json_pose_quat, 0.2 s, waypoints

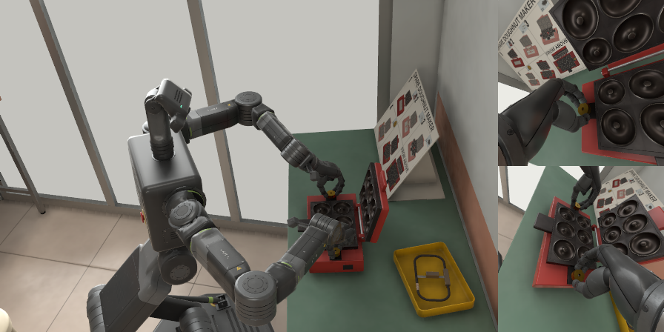R 424 -288 85, 0 0 -100, 71 70 0, 19, tips 15 29 124, 24 63 125, 7 64 125, -10 40 59, -21 40 54. L 519 -50 85, 0 0 -100, -100 0 0, 20, tips 16 -30 124, 24 -65 124, 5 -64 124, -10 -41 57, -21 -40 52. Base. Camera -36 -1360 1372, 17 76 -62, 94 -31 -12
{"right": {"position": [0.424, -0.288, 0.085], "rotation": [0.000, -0.387, -0.922, 0.001], "gripper": 0.019, "thumb": [0.015, 0.029, 0.124], "index": [0.024, 0.063, 0.125], "middle": [0.007, 0.064, 0.125], "ring": [-0.010, 0.040, 0.059], "little": [-0.021, 0.040, 0.054]}, "left": {"position": [0.519, -0.050, 0.085], "rotation": [0.000, 0.706, -0.709, 0.001], "gripper": 0.020, "thumb": [0.016, -0.030, 0.124], "index": [0.024, -0.065, 0.124], "middle": [0.005, -0.064, 0.124], "ring": [-0.010, -0.041, 0.057], "little": [-0.021, -0.040, 0.052]}, "base": [0.000, 0.000, 0.000]}

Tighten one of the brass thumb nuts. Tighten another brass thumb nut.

{"right": {"position": [0.422, -0.288, 0.084], "rotation": [0.001, -0.548, -0.836, 0.001], "gripper": 0.005, "thumb": [0.017, 0.049, 0.117], "index": [0.022, 0.053, 0.122], "middle": [0.005, 0.054, 0.121], "ring": [-0.010, 0.041, 0.057], "little": [-0.021, 0.040, 0.053]}, "left": {"position": [0.520, -0.050, 0.085], "rotation": [0.000, 0.565, -0.825, 0.000], "gripper": 0.005, "thumb": [0.017, -0.047, 0.117], "index": [0.022, -0.058, 0.122], "middle": [0.006, -0.057, 0.121], "ring": [-0.011, -0.042, 0.056], "little": [-0.021, -0.041, 0.051]}, "base": [-0.001, 0.000, 0.000]}
